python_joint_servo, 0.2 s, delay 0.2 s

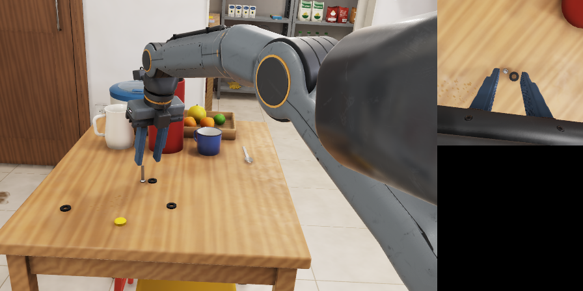R joints -33 53 49 2 61 -2, 816 471 821, 23 18 -96, 57 -82 -2, 40. Torso joints 438. Camera -132 313 1250, 93 -2 -38, 0 -100 6
arm.servo_j([-0.572, 0.933, 0.860, 0.030, 1.058, -0.043])
arm.gripper.move(0.040)
torso.move(0.438)

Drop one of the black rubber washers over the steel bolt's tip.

arm.servo_j([-0.515, 0.907, 0.925, 0.179, 1.012, -0.463])
